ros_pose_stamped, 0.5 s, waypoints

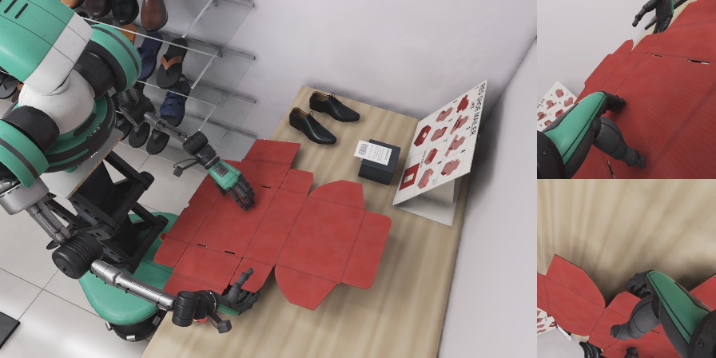R 656 -135 859, 27 95 -12, 24 -19 -95, 76, tips 15 1 124, 21 92 125, 4 92 125, -12 93 122, -28 94 107. L 467 131 798, 33 -1 -94, -88 34 -31, 96, tips 15 13 123, 21 -105 124, 4 -106 125, -13 -107 121, -28 -103 103. Base. Camera 877 -553 1952, -24 56 -80, 92 40 1
right_pose: {position: {x: 0.6556, y: -0.1348, z: 0.8592}, orientation: {x: -0.748, y: -0.004, z: -0.187, w: 0.637}}
right_gripper: {position: 0.0762}
right_thumb: {thumb_x: 0.0150, thumb_y: 0.0012, thumb_z: 0.1242}
right_index: {index_x: 0.0209, index_y: 0.0922, index_z: 0.1254}
right_middle: {middle_x: 0.0040, middle_y: 0.0925, middle_z: 0.1251}
right_ring: {ring_x: -0.0123, ring_y: 0.0929, ring_z: 0.1216}
right_little: {little_x: -0.0279, little_y: 0.0938, little_z: 0.1075}
left_pose: {position: {x: 0.4666, y: 0.1306, z: 0.7979}, orientation: {x: -0.564, y: 0.808, z: -0.099, w: 0.137}}
left_gripper: {position: 0.0960}
left_thumb: {thumb_x: 0.0151, thumb_y: 0.0126, thumb_z: 0.1226}
left_index: {index_x: 0.0210, index_y: -0.1054, index_z: 0.1243}
left_middle: {middle_x: 0.0039, middle_y: -0.1064, middle_z: 0.1254}
left_ring: {ring_x: -0.0126, ring_y: -0.1072, ring_z: 0.1215}
left_little: {little_x: -0.0279, little_y: -0.1029, little_z: 0.1031}
base: {forward: 0.0000, left: 0.0000, turn_left: 0.000}

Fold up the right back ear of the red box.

right_pose: {position: {x: 0.6538, y: -0.1092, z: 0.8656}, orientation: {x: -0.748, y: -0.007, z: -0.192, w: 0.635}}
right_gripper: {position: 0.0765}
right_thumb: {thumb_x: 0.0152, thumb_y: 0.0010, thumb_z: 0.1240}
right_index: {index_x: 0.0209, index_y: 0.0919, index_z: 0.1256}
right_middle: {middle_x: 0.0040, middle_y: 0.0926, middle_z: 0.1251}
right_ring: {ring_x: -0.0124, ring_y: 0.0933, ring_z: 0.1218}
right_little: {little_x: -0.0281, little_y: 0.0947, little_z: 0.1071}
left_pose: {position: {x: 0.4706, y: 0.1305, z: 0.7924}, orientation: {x: -0.569, y: 0.816, z: -0.062, w: 0.082}}
left_gripper: {position: 0.0878}
left_thumb: {thumb_x: 0.0170, thumb_y: 0.0076, thumb_z: 0.1236}
left_index: {index_x: 0.0210, index_y: -0.1055, index_z: 0.1243}
left_middle: {middle_x: 0.0037, middle_y: -0.1046, middle_z: 0.1256}
left_ring: {ring_x: -0.0127, ring_y: -0.1070, ring_z: 0.1215}
left_little: {little_x: -0.0281, little_y: -0.1046, little_z: 0.1030}
base: {forward: 0.0001, left: 0.0000, turn_left: 0.000}
